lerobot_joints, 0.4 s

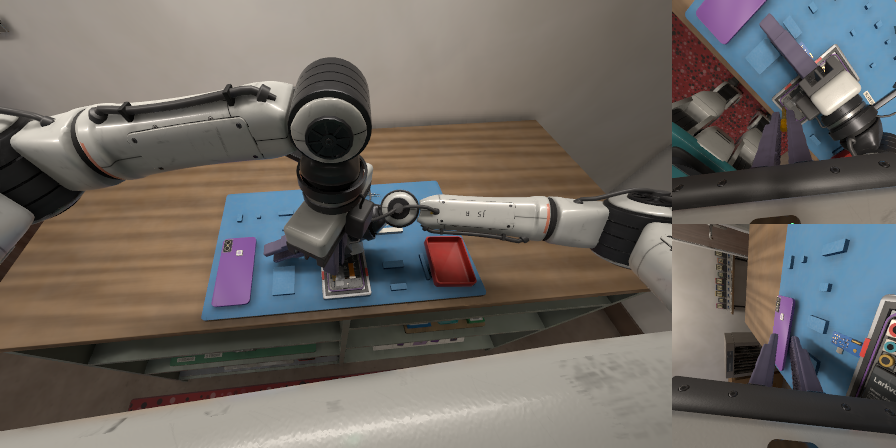R joints 59 38 -89 103 -67 24 -148, 408 78 55, 4 90 -43, -2 -43 -90, 20. L joints 84 8 -81 108 87 -100 155, 331 -31 134, 0 0 -100, 82 -57 0, 10. Torso joints 407. Base. Head -8 54. Camera 142 -10 506, 58 -8 -81, -13 -99 0
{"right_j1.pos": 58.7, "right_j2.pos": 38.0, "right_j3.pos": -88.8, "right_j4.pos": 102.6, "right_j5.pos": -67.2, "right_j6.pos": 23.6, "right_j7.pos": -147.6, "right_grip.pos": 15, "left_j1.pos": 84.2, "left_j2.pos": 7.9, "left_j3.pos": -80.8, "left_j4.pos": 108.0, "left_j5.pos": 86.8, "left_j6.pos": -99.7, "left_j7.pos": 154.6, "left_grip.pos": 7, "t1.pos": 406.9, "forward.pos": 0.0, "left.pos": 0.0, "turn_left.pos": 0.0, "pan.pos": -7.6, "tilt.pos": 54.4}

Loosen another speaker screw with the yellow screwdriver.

{"right_j1.pos": 58.8, "right_j2.pos": 38.0, "right_j3.pos": -88.8, "right_j4.pos": 102.6, "right_j5.pos": -67.2, "right_j6.pos": 23.6, "right_j7.pos": -147.5, "right_grip.pos": 15, "left_j1.pos": 84.6, "left_j2.pos": 8.0, "left_j3.pos": -80.5, "left_j4.pos": 107.9, "left_j5.pos": 87.3, "left_j6.pos": -99.9, "left_j7.pos": 141.4, "left_grip.pos": 0, "t1.pos": 406.8, "forward.pos": 0.0, "left.pos": 0.0, "turn_left.pos": 0.0, "pan.pos": -7.7, "tilt.pos": 54.4}
